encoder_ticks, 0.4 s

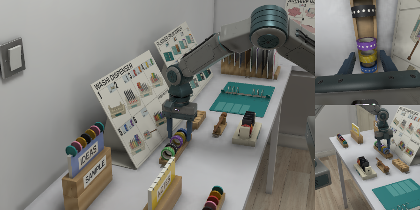R joints -33 53 -48 97 48 53 66, 601 3 823, 0 0 -100, 98 -19 0, 56. Torso joints 482. Camera 428 1382 1515, 16 -91 -38, -98 -17 -1
1676,2656,1503,3151,2600,2646,2794,56,482

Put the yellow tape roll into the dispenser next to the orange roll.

1680,2662,1509,3152,2605,2638,2791,56,483
